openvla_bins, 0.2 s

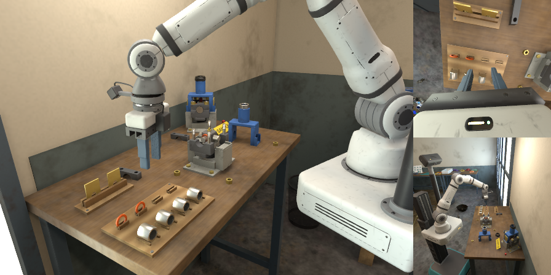R -128 48 657, -3 92 38, 32 -35 88, 42. Base. Camera 407, -2 -93 -36

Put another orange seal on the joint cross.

115 152 114 129 158 140 96 128 128 128
